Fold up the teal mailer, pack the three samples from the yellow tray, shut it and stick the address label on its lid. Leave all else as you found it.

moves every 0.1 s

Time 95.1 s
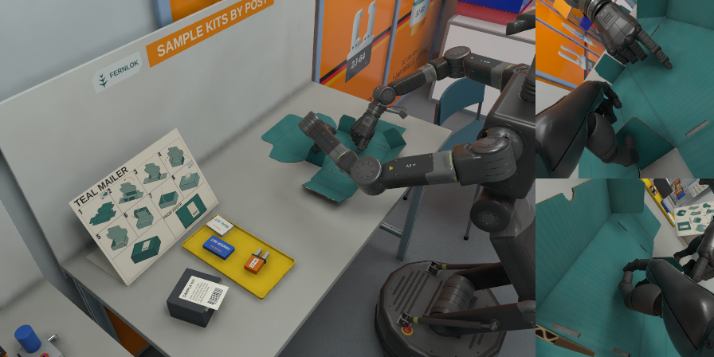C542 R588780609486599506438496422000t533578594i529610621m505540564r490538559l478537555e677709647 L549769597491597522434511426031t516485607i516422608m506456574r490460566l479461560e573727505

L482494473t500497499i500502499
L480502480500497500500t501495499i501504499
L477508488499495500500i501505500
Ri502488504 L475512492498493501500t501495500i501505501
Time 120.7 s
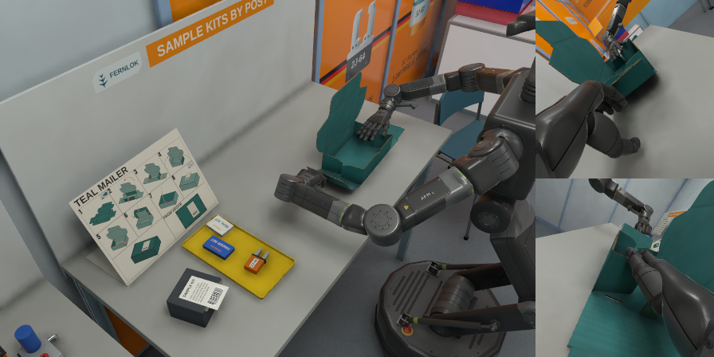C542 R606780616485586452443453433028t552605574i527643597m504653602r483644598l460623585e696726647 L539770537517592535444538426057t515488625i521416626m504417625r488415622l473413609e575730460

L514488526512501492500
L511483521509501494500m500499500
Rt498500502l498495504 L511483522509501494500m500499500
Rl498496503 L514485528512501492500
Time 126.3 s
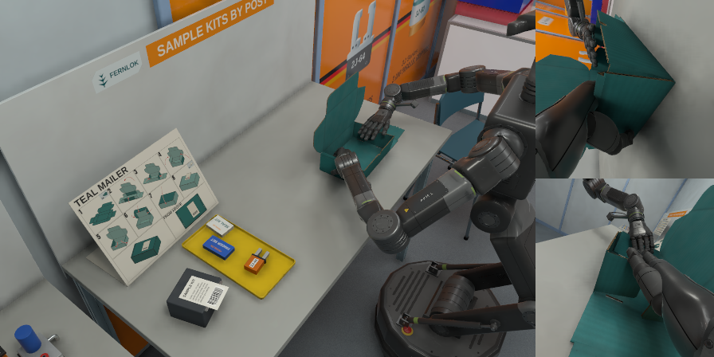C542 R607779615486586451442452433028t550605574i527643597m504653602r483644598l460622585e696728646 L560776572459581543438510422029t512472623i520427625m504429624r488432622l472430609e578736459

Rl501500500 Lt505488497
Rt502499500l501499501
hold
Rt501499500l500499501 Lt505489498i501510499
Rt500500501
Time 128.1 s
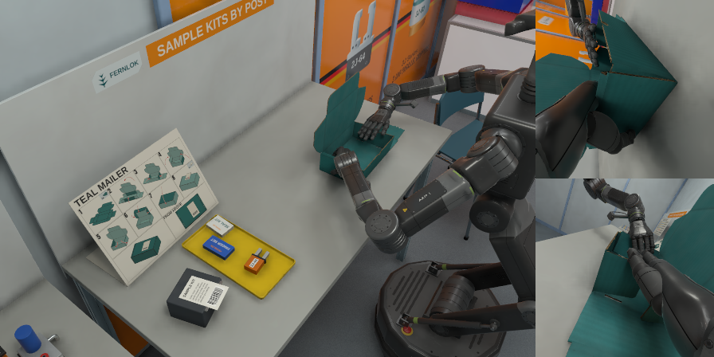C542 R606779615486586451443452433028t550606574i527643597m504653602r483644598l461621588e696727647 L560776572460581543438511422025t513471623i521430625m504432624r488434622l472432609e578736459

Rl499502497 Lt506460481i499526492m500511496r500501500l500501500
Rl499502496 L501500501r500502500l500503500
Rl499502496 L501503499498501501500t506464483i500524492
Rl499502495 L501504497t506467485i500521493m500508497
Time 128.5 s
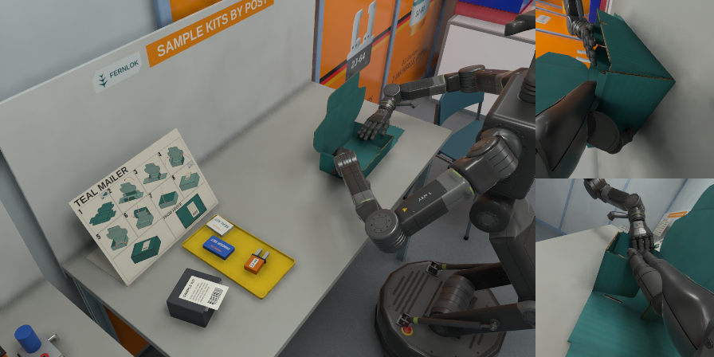C542 R606779615486586451443452433028t550605575i527643597m504653602r483644598l460622587e696727647 L560776572459581541438508422021t512469623i521431625m504433624r488435622l472434609e578736459

Rt499500500l498503494 L501499497t505473489i500518494m500507498r500505498
Rl498503494 L501493497t504477491i499516495m500505498
Rl499503494 L500493498t504480493i500515496m500505499r500504499
Rl500501498 Lt503482494i500514496m500504499r500502500
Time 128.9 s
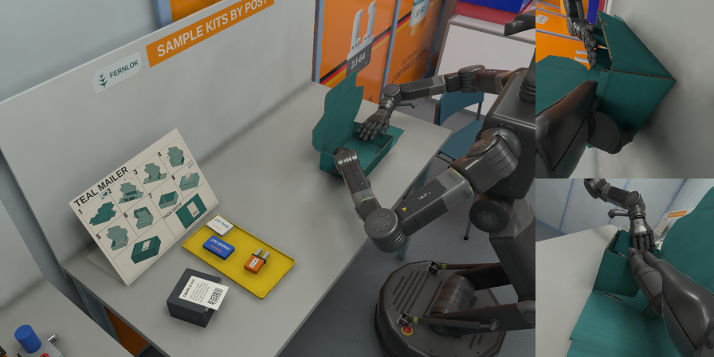C542 R606779615486586451442452434027t550606574i527643597m504653602r483644598l459626579e696728647 L560775572459582541438508422023t513469623i521431626m504433625r488436622l472435609e578735459

Rl501499501 Lt503483495i500513497
Lt503477492i499516495m501505498r500503499
Rl501499503 L501498499t505464483i499523492m501509496r500504499
Rl500499503 L501498499t505463482i499524491m501510496
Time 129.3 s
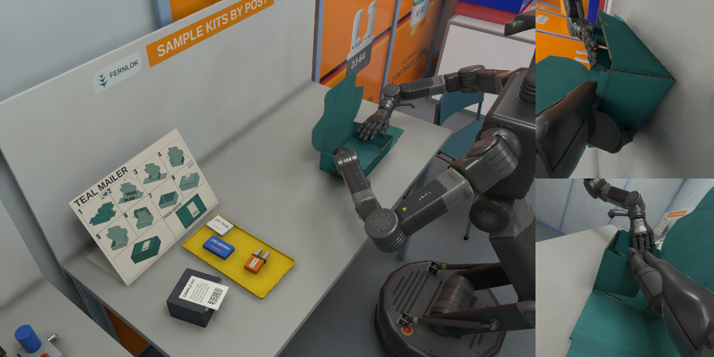C542 R606779615486586450442452434027t550606574i527643597m504653602r483644598l460625581e696728647 L559775571459582541438508422020t513468623i521432625m505434624r487436622l472435609e578735459

Rl500499503 Lt506461481i499526491m500512496r501506498l500502500
Rl500498503
Rl501498503 Lr501506498
Rl500499501
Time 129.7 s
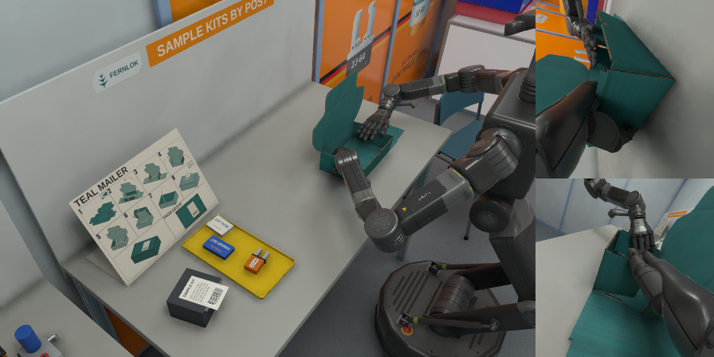C542 R606779615486586451443452433028t550606574i527643597m504653602r483644598l460624583e696727647 L559775571459582540438507422018t513468623i521434625m504436624r488438621l472437609e577735459

Rt499500501l500499501 Li499523491
Rl500499501
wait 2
Rl500499502
L503497499
L504496499
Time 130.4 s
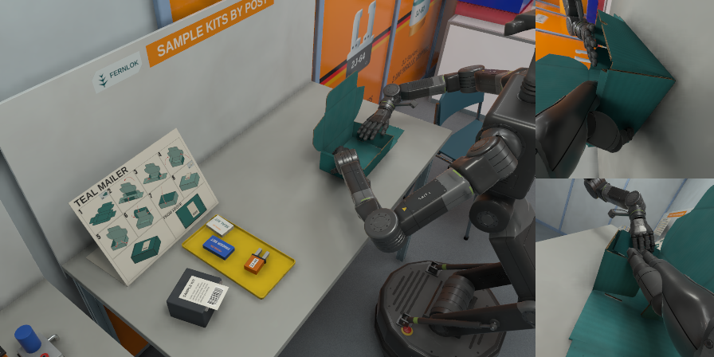C542 R606779615486586451443452433028t550606574i527643597m504653602r483644598l460623584e696727647 L560775571459582540438507422018t513468623i521434625m504436624r488438621l472437609e577735459

L504497499
hold
hold
L502499500
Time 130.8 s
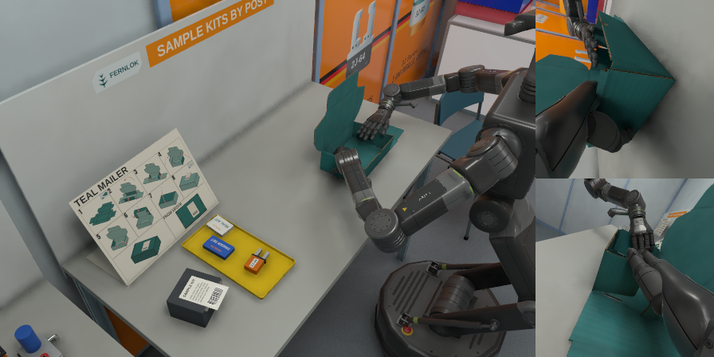C542 R606779615486586451443452433028t550606574i527643597m504653602r483644598l460623585e696727647 L560774571459582540438507422018t513468623i521435625m504436624r488438621l472437609e577735459

L502504500t505468485i499519493m500507497r500503499
L503509500503502499500t504473489i499516495m500506498
L503511500t503477491i499514495m500504498r500502500
Rl499499501 L502511500t502480493i500513496m500504499
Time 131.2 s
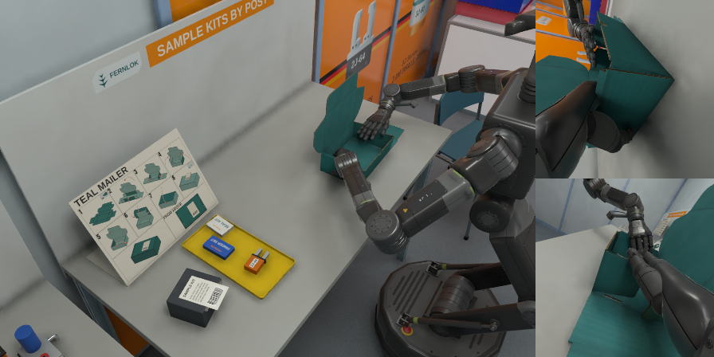C542 R606779615486586451443452433027t549606575i527643597m504653602r483644598l460623585e696727647 L560776571460581542438510422019t513469623i520434625m504436624r488438622l472437609e578736458

L502515500t502481494i500511497m500503499
L502518500t504482494r500503499
L502519500t505482495
Rt501500500 Lt505483495i500510497m500502499
Rl501499500 Li500509497
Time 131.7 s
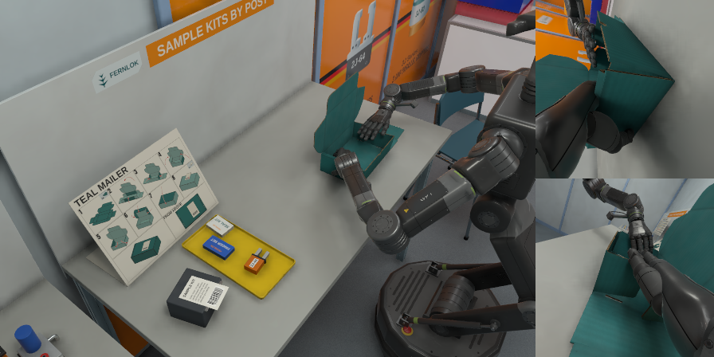C542 R607779615486586451442452433027t549606575i527643597m504653602r483644598l459622586e696728646 L561777571460582542438510422019t512470623i521435625m504436624r488439621l472437609e578736459

Lt505483496
Rt502499500l501500500 Lt505484496i500508498
Rt503498500
Rl500501499
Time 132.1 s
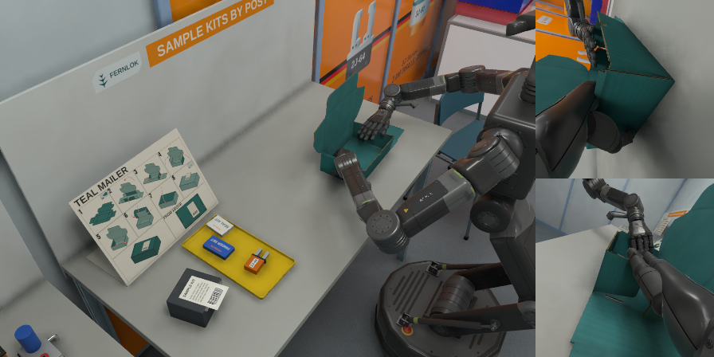C542 R607779615486586451442452434027t550606574i527643597m504653602r483644598l460623585e696728646 L561777572461582542438510422020t512471624i521436625m504437624r488439621l472437609e578736459

Rt504498501l500500501
Rl500499501
Rt504499501
Rt501500500
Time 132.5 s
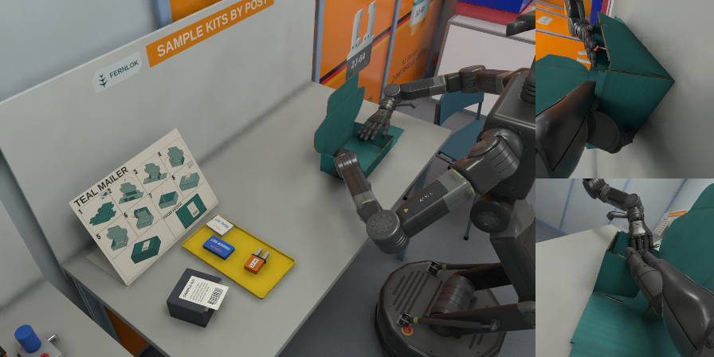C542 R607779615486586451442452433029t554604575i527643597m504653602r483644598l461622586e696728646 L561777572461582542438510422020t512471624i521436625m504437624r488439621l472437609e578736459

Rt498501500 L499500501500500500500
Rt496501500l500499501
hold
Rl500499502
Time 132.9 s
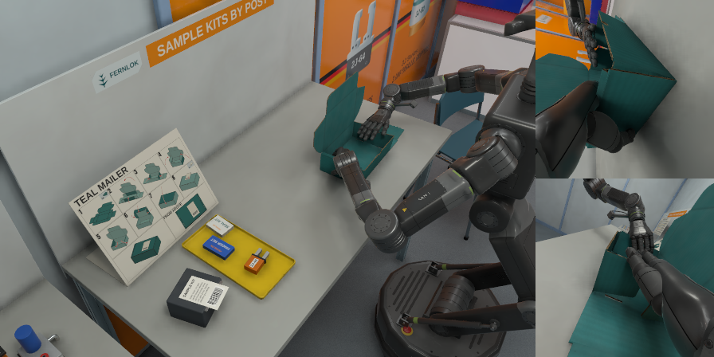C542 R606779615486586451443452433028t552605574i527643597m504653602r483644598l461622586e696728647 L560776572461582542438510422020t513471624i521435625m504436624r488439621l472437609e578736459

Rt499500500 Lt502484496
Rl499500501 L501499500500500500500
Rl499500499
hold
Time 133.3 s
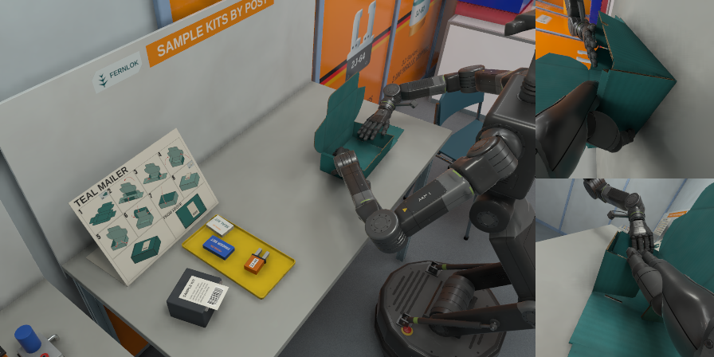C542 R606779615486586451443452433028t551605574i527643597m504653602r483644598l460623586e696727647 L560776572461582542438510422020t513471624i521435625m504436624r488439621l472437609e578736459

hold
L501499500500500500500
hold
Rl499502497
hold
Rl499502496
Rl499502496 Lt501492498i500505499m500501500r500501500
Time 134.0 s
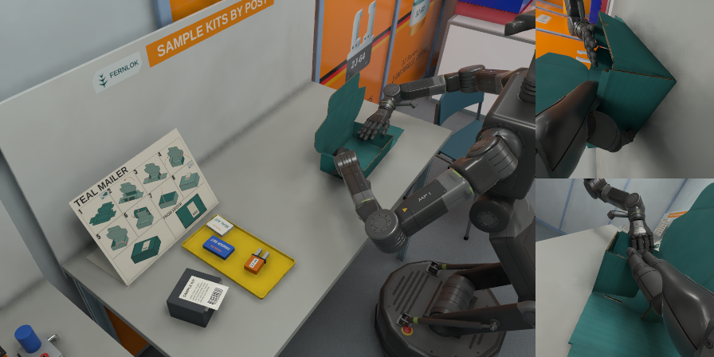C542 R606779615486586451443452433028t551605574i527643597m504653602r483644598l460621587e696727647 L560776572461582541438510422020t513470624i521435625m504436624r488439621l472437609e578736459

Rl499502496 Lt499500500i500501500m500501500r500501500
Rl499502495 Lt500499500i500501500m500501500r500501500
Rl499502495 Lt500499500i500501500m500501500r500501500
Rl499502495 L500501499501501501500
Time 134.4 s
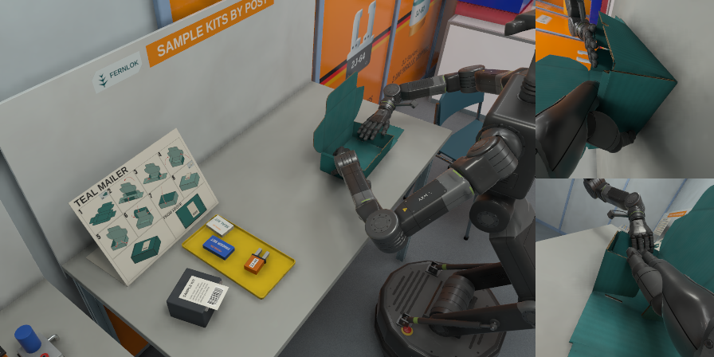C542 R606779615486586451443452433028t551605574i527643597m504653602r483644598l460623583e696727647 L561776572461582542438510422024t513473625i521433626m504436625r487439622l472437609e578736459

Rt500500501l499503495 L501505497501502502500
Rl500501499 L501502496t500497499i500502499m500501499
Rt499500501 L500495496t500496499r500501499
Rl500498502 L500491497t504482495i499511497m501503499r500503499l500502500
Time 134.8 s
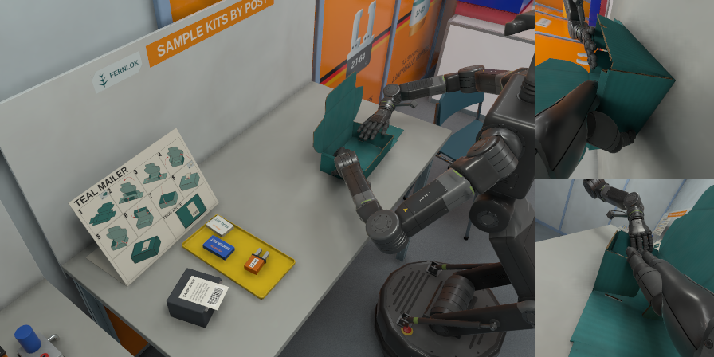C542 R606779615486586451442452434028t552605574i527643597m504653602r483644598l459625580e696728647 L561775571460581543437509423023t513473624i521433626m504436624r487439622l472437609e578736458

Rt498500501l500498502 Lt505467488i499520494m501507498r500505498
Rt498500501l500498503 Lt507456478i499526490m501511496r501506498
Rt497500501 Li499521491r501506498
Rl501499503 Lt506460479i498519492m500508497r501505498l500502500
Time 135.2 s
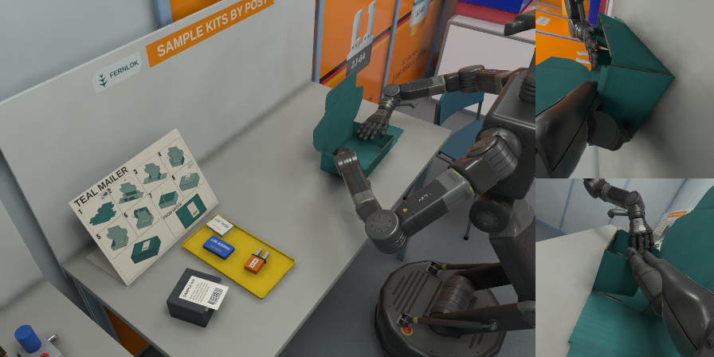C542 R606779615486586451443452433028t551605574i527643597m504653602r483644598l460624583e696727647 L560775571460582541438509422009t515465623i523442624m505442623r488442621l472439609e578735458

R502502500 L503497501r500505498
hold
Rl500500501
Rt498501500l500499502 Lt506462479
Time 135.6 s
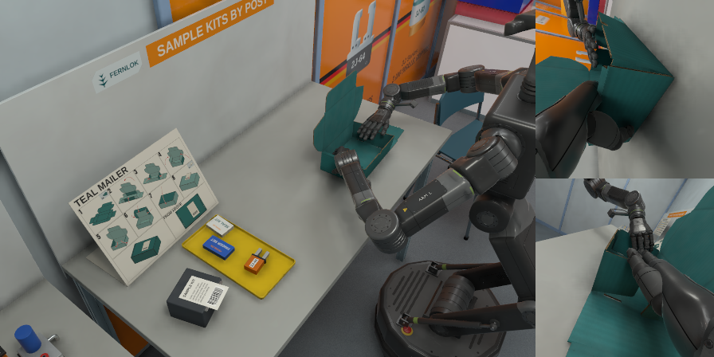C542 R606779615486586451443452433028t550605575i527643597m504653602r483644598l460624583e696727647 L560775571460582541438508422008t514465623i522442624m504442623r487443621l472440609e578735458

hold
Lt505462479
Rt499500500 L503498501t505465482i498515494m500505498
Rt501500500l499499501 L504502502t503471487i499512496m500503499r501504499
L504507503503501500500t503475489i499509496m500502499r501503499
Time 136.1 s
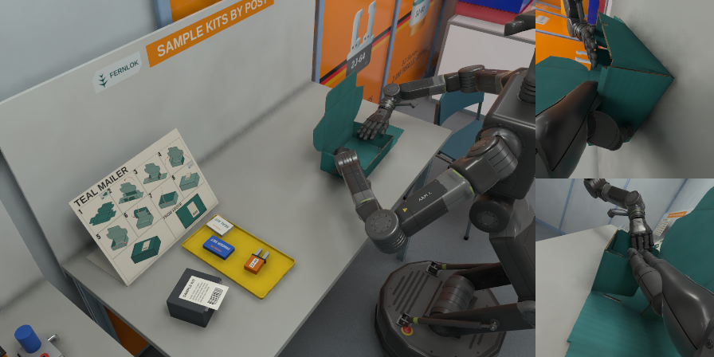C542 R606779615485586451443452433027t549606574i527643597m504653602r483644598l460623585e696727647 L560775571460582541438508422008t514465623i520442625m504442623r487443621l472441609e578735458

Rl499499501 L504510503t502478491i500508497
Rt502499500l500498501 L503511502t502480492i499507497m500502499
Rt503499500 L503515502t501482493i500506498m500501500r500502499
Rt505498500l500499501 L503519502t504482494i500507498m500500501r500501500
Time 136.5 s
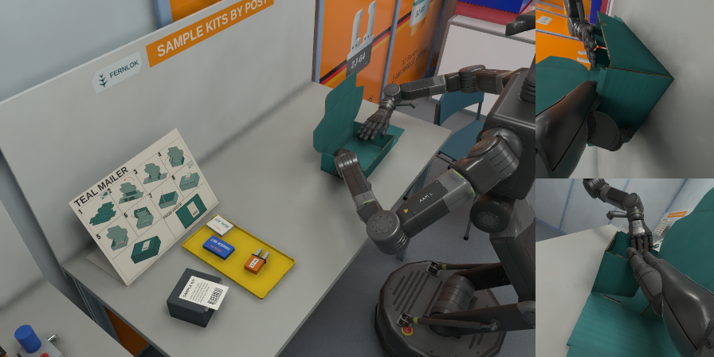C542 R606779615486586451443452433028t552605574i527643597m504653602r483644598l460622586e696727647 L561776571460581542438510422010t513467623i521442624m504442623r488443621l472441609e578736459

Rl500498502 L503519502501502501500t504482494i500506498
Rt504499500 Lt504482494
Rl500498502 Lt504482495
Rl500499501 Lt504483495
Li499504499m500499500
Rl500500501
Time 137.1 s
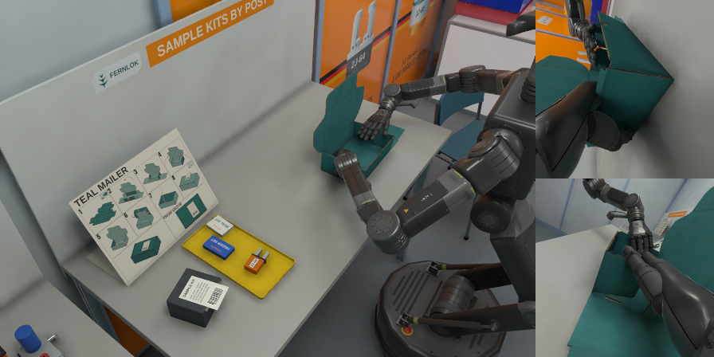C542 R607779615486586451443452433029t557604574i527643597m504653602r483644598l460620587e696728646 L561777571461582542438510422010t512468624i521443624m504442624r488443621l472441609e578736459

Rt500500501
Li500504498
Rl500501499
Rt497501500l500502498 Lt504483495
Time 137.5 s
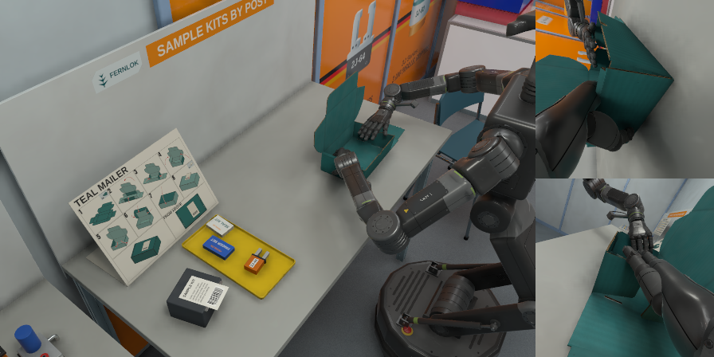C542 R607779615486586451443452433030t557603575i527643597m504653602r483644598l460621587e696728647 L561777571461582542438510422011t512468624i520443624m504441624r488443621l472441609e578736459

L499501501500500500500
Rt499500500l500501499
L499501503
Lt503486496i500506498
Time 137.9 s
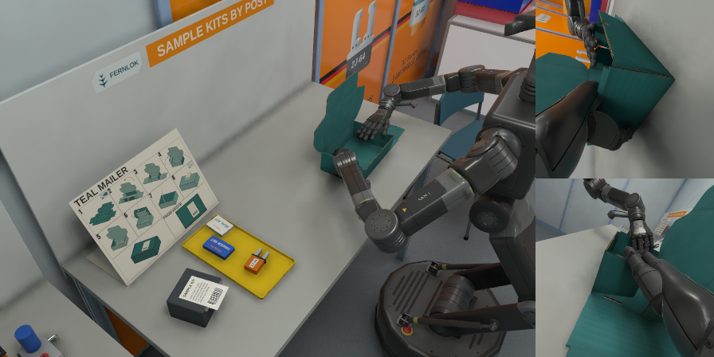C542 R606779615486586451443452433029t555604574i527643597m504653602r483644598l460624584e696727647 L560776572462583541438510422010t513466623i521442624m504441624r488442621l472441609e578736459

Rt499500500
hold
Rt501500500 L500499500500500500500r500502499
Rt502499500l499499501
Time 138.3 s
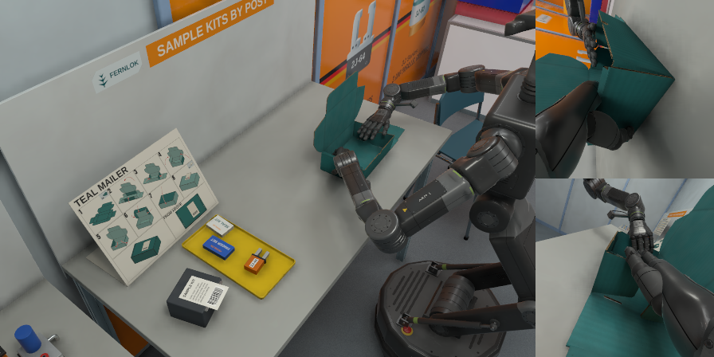C542 R606779615486586451443452433029t554604574i527643597m504653602r483644598l460624584e696727647 L560776572461583541438510422010t513466624i521442624m504440624r488442621l472441609e578736459

hold
Rt499500501 Lt502485495i499508497m500503499l500502500
Rt502499501l499500500 Lt501491498i500505499m500502500r500502499l500501500
Lt500498500i500501500m500501500r500501500l500499500
Rt499500500 Lt500501500i500499500m500498500r500499500
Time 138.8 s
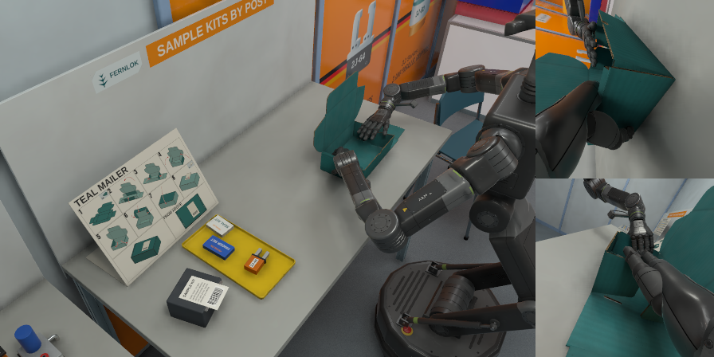C542 R606779615486586451443452433030t557603575i527643597m504653602r483644598l459624584e696727647 L560776572461583541438510422010t513466624i521441625m504441624r488442621l472441609e578736459

Rt498501500l500498501 Lt500501500i500498500m500497500r500498500l500497500
Lt500501499r500498500
Rt498501500 Ll500498500
Rt499500500l501499501 L501501499501501501500i500501499
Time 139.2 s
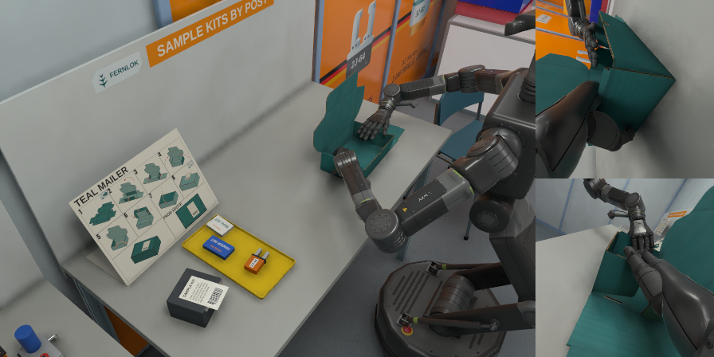C542 R606779615486586451443452433029t556604574i527643597m504653602r483644598l460622585e696727647 L560776572461582541438510422016t513469624i521438625m504438624r488439622l472438609e578736459

Rl501499501 L501503498502502502500
Rt499500500l501498502 L501501496502502502500
Rl500500501 L500494495i500502499
Rt498501500 L499489496500501501500t502501501i500498501m500503501r500504500l501504500
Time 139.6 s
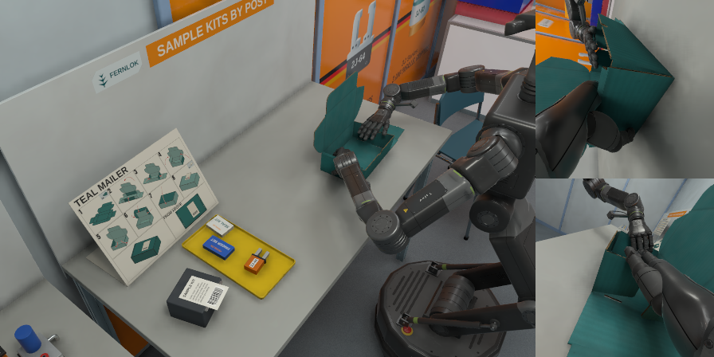C542 R606779615486586451443452433029t555604574i527643597m504653602r483644598l461622585e696727647 L560776571461581543437510423017t513470624i521437625m504438625r488439622l472438609e578736458

L499489498r500505500l501505500
L500495499m500501501r500505500
Rt500499500l499500500 Lt502486496i499507498m500502498r500502499l500499500
Rt501499501 Lt503470488i499515495m500507496r500500499
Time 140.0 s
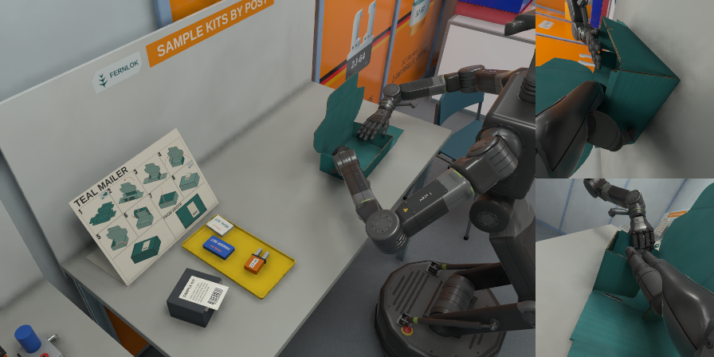C542 R606779615486586451443452433028t553605574i527643597m504653602r483644598l461623585e696727647 L560773571461581544436510424018t515470624i521436625m504439626r487442622l473442609e578735458

Lt506458478i499522491m501511494
Rt502499501 Lt506463480m501510495r501506498
Lt506468483i499518493m501511496r501510496l500503499
Rl500499501
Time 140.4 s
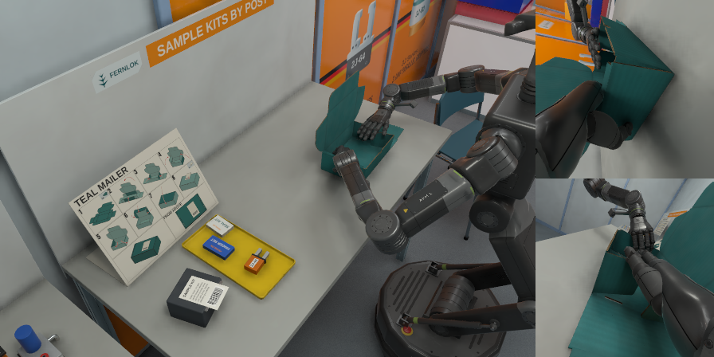C542 R606779615486586451443452433029t555604574i527643597m504653602r483644598l460623585e696727647 L560773570461581544436510424003t514460622i520442624m505442624r487441622l472439609e578734457

Rt499500500
Lt506468482i501517492
Rt498500500
Rt500499500
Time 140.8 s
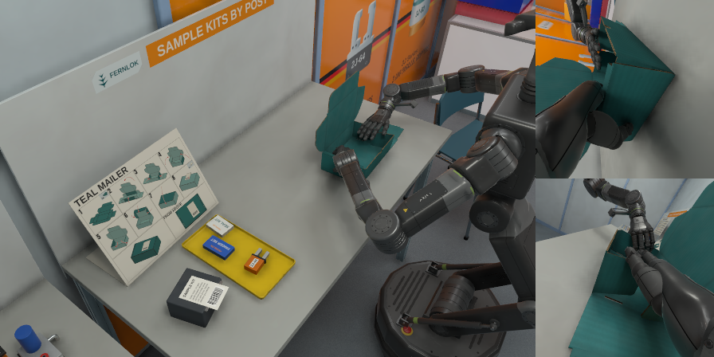C542 R606779615486586451442452433029t553604574i527643597m504653602r483644598l460622585e696727647 L560773571461581544436510424003t515461622i523443624m505443624r487443621l472441609e578734458

Rt501500500
hold
Lt505469483i496515493m500509496l501502500
Rt498500501 L501504500t503475488i496511495m500507497
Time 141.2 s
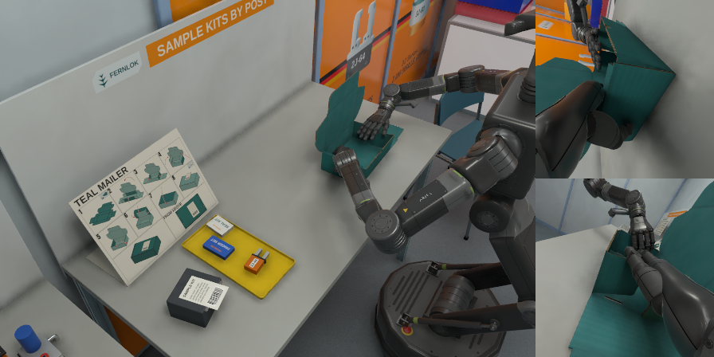C542 R606779615486586451443452433029t555604574i527643597m504653602r483644598l460622585e696727647 L560773571461581544436510424003t515461622i523443624m505443624r487443621l473441609e578734458

Rt495501501 L501511500t503480492i497509496m499505498r501507497
L501514501t503484494i499507497m499504498
Rt498500500l500501500 L501516500t503486495i500506498r501506498
L501520501t503485494m501502499r501502499l499500500
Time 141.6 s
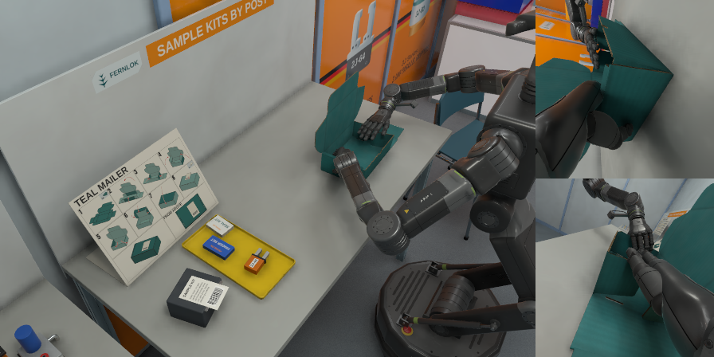C542 R607779615486586451443452433028t551605575i527643597m504653602r483644598l460623585e696728646 L560775571460580545436510424004t514462622i520443624m504443624r487443621l473441609e579736458

L501523501t503485495i500505498m501502499
Rt501500500l500501499 Lt504486495
Rt503499500l500499500 L500522500i500503499r500501500l501500500
Rt502500500l500500501 Lt505486495
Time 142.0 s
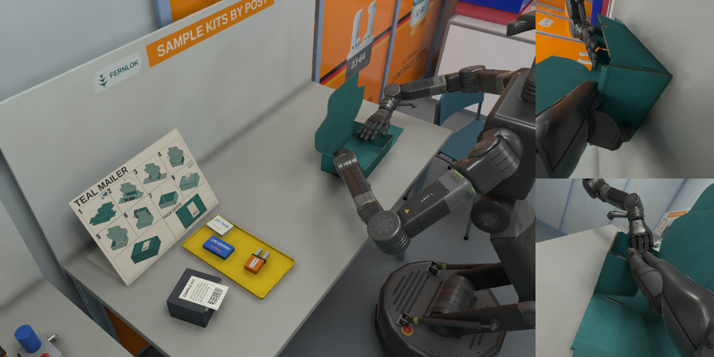C542 R607779615486586451442452433028t551605574i527643597m504653602r483644598l460624584e696728646 L560776571460581543437511423005t512464623i520444623m504444624r488444621l472441609e579736458

Rt501500500l500500499 Lt505486496m500501500
Rl500499501 Li500502499
Rt499500500
hold
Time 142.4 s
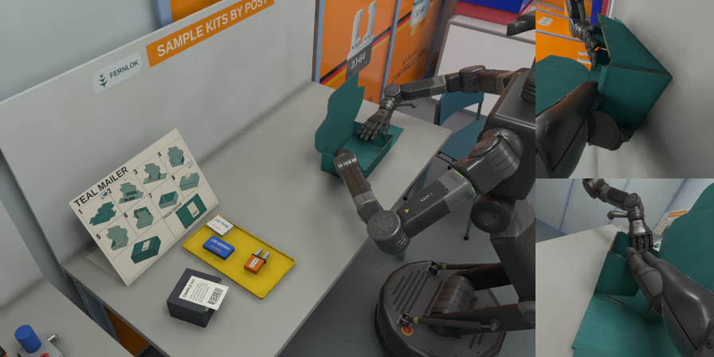C542 R607779615486586451442452433028t552605574i527643597m504653602r483644598l460623584e696728646 L560776571461582543438510423005t512464623i521444623m504444624r488444621l473441609e578736459

Rt499500500l501499502
hold
L499516499t506478492i500506498m500503499r500502499
Rl500499501 L499511499t508466483i499513495m500506497r500504499l500501500
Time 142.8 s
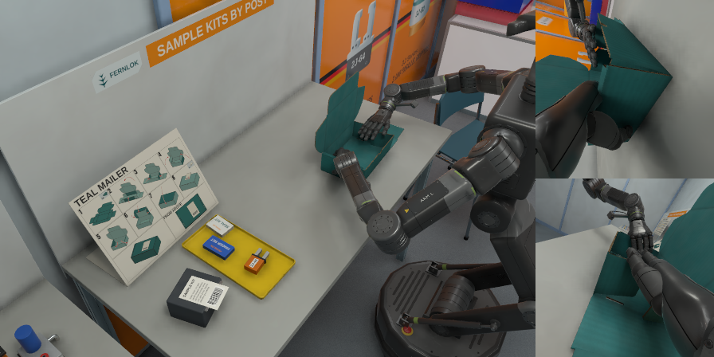C542 R607779615486586451443452433028t551605574i527643597m504653602r483644598l461623586e696728646 L560776571461582542437510423005t512464623i521445623m504444624r488444621l473441609e578736459

L499507499501501502500t509462479i499515493m500507496r500504498
Rl499500500 Lt509461479i499517493m500509496
L499507500502501501500i500517492r501505498l500502500
Rt501500500
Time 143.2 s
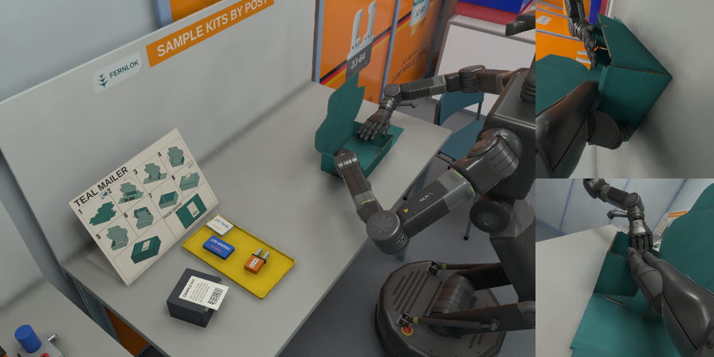C542 R607779615486586451443452433028t551605574i527643597m504653602r483644598l460623585e696728647 L560776571461582542438510422003t512463623i519445624m504444624r487444621l472442609e578736458

L499509500
L499512500l500502499
Rt499500500 L499516500t508462478
L499520500
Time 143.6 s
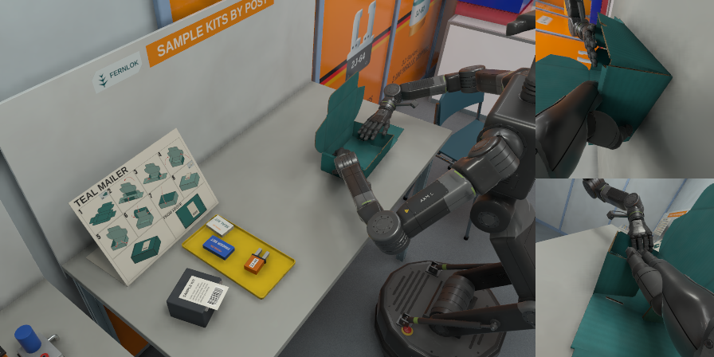C542 R607779615486586451443452433028t552605574i527643597m504653602r483644598l460623585e696727647 L560776571460581542438510422003t512463623i520445623m504445624r488444621l472443609e579736458

L499522500
hold
Rt504499501l501499500
hold
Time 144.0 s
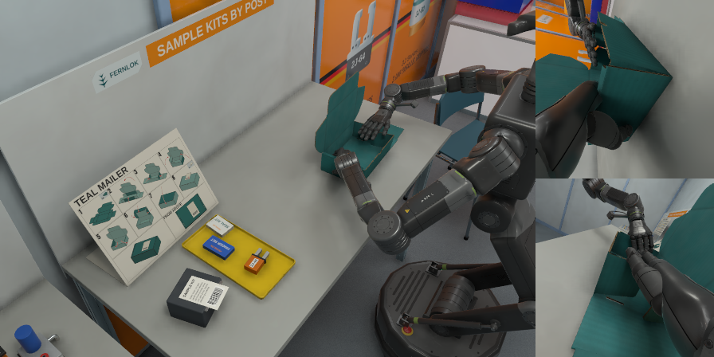C542 R607779615486586451442452433029t553605574i527643597m504653602r483644598l460622586e696728646 L560776571460582542438510422003t511463623i520445623m504445624r488444621l472442609e579736459

Rl500500499
Rl500501499
Rl500501499
Rt501500500
hold
Rt501499500 Lt509463480i499515493m501508496
Lt508468484i500512495m501506497r500504499
Rt498500500 Lt507472488i500510496m501505498r500503499l501501500
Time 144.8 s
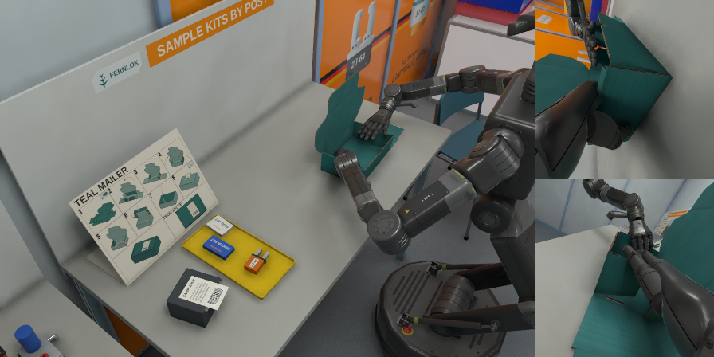C542 R607779615486586451442452434030t558603574i527643597m504653602r483644598l460623584e696728646 L560776571460582542438510422003t511463623i519445623m504445624r488444621l472443609e579736459

Rt498501500l499500500 Lt507475489i501509497m500504498
Lt506476490i500508497
Rt499500500 Lt506478491i500507497l500501500
Rl500500501 Lt506479492m501503499
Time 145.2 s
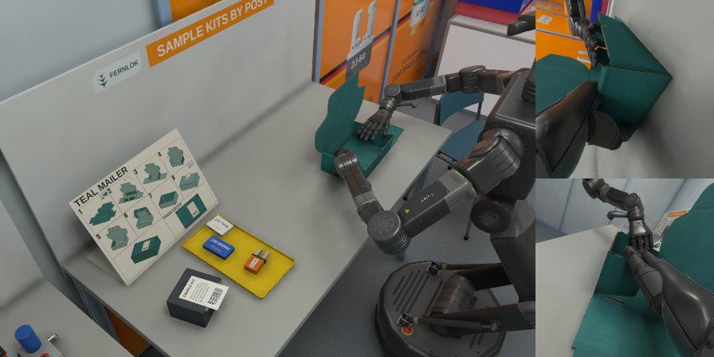C542 R607779615486586451442452433029t555604574i527643597m504653602r483644598l460623584e696728646 L560776571460581542438510422004t511464623i520445623m504445624r487444621l473442609e579736459

Li500506498
Rt499500501l501499502 Lt506479493r500502499
Rl500499501 Lt506480493i500505498m500503499
hold
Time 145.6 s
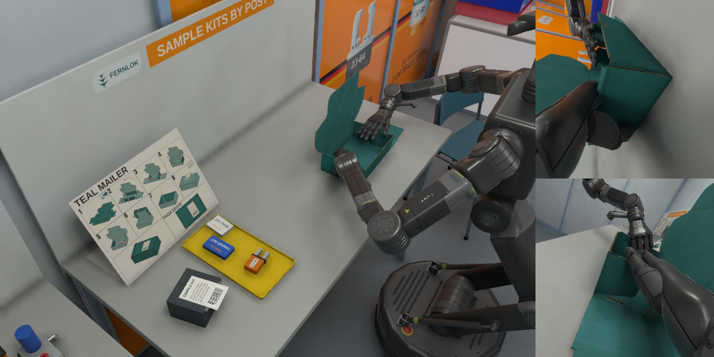C542 R607779615486586451442452433029t554604575i527643597m504653602r483644598l460623585e696728646 L560776571460581542438511422004t511464623i521445624m505444624r487444621l472443609e579736459

Rt501500500
Rl500499501
Rt502500500 Lt505483495i500503499m500502499
L498521498t505486496m500501500r501501500
